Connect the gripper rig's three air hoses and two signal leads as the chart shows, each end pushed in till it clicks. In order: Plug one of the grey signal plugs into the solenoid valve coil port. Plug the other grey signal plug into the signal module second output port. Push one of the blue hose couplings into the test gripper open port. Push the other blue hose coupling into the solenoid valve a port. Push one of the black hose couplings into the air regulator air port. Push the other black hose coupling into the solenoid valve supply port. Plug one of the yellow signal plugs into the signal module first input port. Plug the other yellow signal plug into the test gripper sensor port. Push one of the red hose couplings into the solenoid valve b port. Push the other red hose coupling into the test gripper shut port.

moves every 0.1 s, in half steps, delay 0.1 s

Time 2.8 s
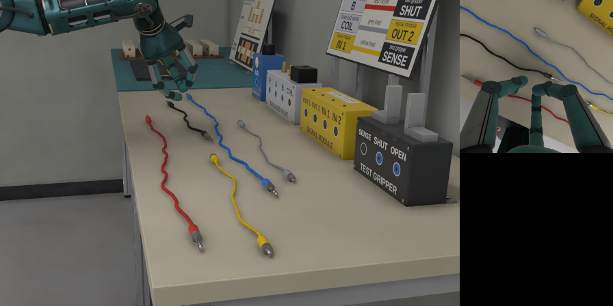C517 R479555548540590520524511404015t500474653i498499641m483510652e397510503

R495500503499494498500
R489502509499484496500i493496491
R480502518498472494500i494497491
R473504525496462491500i495497492
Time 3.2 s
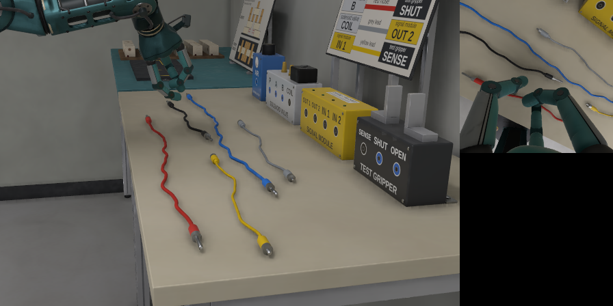C517 R478555549540589522530510405025t500474653i485492626m483510652e396510503

R468504528497456488500i498499494
R466506529497454488500t500501499i499499495
R468506528497454488500t500503498i499500495
R468504528497454488500t500504497i499500495
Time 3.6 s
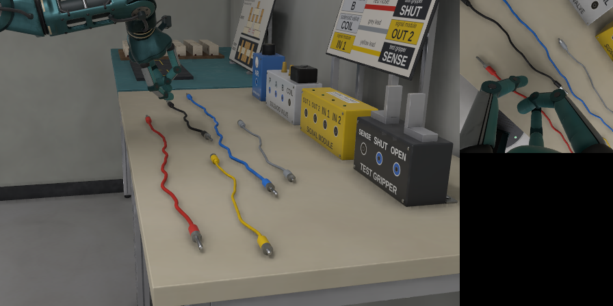C517 R471556555539586532558504419029t500475652i481489617m483510652e396510503

R467504526497454488500i500500495
R467504526497454488500t500503498i500500496
R467504526498454487500t500503498i500500496
R469504525498454487500t500502498i500500496
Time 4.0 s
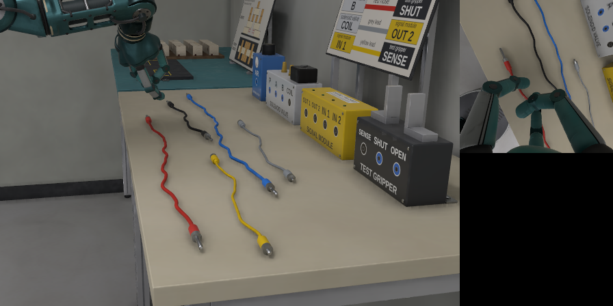C517 R464557561535584542582495443026t500479649i480489611m483510652e397510503

R469504525498454487500i500500496
R470504527497454485500t500501498i500500496
R469504525499456484500t500502498i500500496
R468504523499456484500i500500496
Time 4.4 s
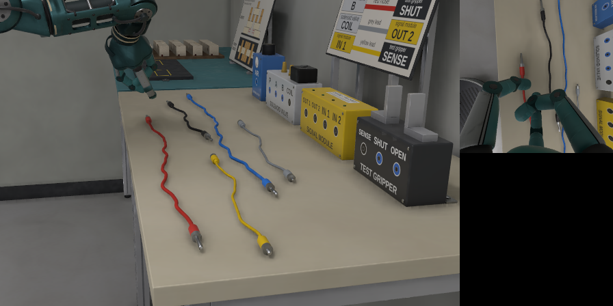C517 R457557567527581552595484474025t500481647i480489607m483510652e398509505

R468504523501456483500t500501499i501500496
R468504523500456481500i501500496
R469506522500456481500i501500496
R471506521501456483500
